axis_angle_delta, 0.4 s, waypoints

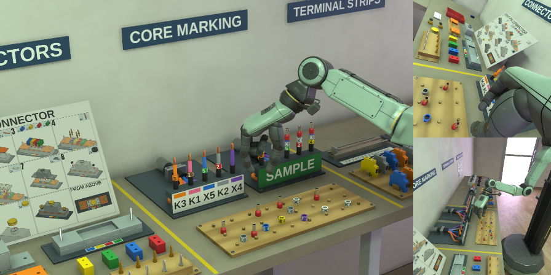R 597 183 125, -1 5 -100, 70 71 3, 12, tips 19 35 149, 21 79 150, 8 52 87, -13 48 79. Base. Camera -478 1261 804, 71 -60 -37, -65 -76 -3

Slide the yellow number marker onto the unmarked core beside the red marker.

position: -6.4 0.3 -7.0; rotation: 0.26 -0.26 0.93 3.1; thumb: 0.0 0.0 0.0; index: 0.0 0.0 0.0; middle: 0.0 0.0 0.1; ring: 0.0 0.0 0.0
base: 0.0 0.0 0.0
